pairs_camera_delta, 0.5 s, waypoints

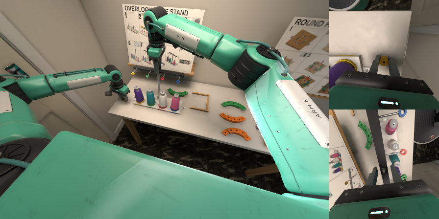R -35 -212 579, -1 59 81, -26 78 -57, 39. L -276 -69 752, 0 59 81, -90 -35 26, 27. Base. Camera 585, 0 -58 -81

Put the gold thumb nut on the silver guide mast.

R: position x=+16 y=-10 z=-16 rotation rx=+0.0 ry=+0.0 rz=+0.0 | L: position x=+2 y=-25 z=-33 rotation rx=-0.2 ry=-0.8 rz=-1.3 grip=-27 | base forward=+0 left=+0 turn_left=+0.0
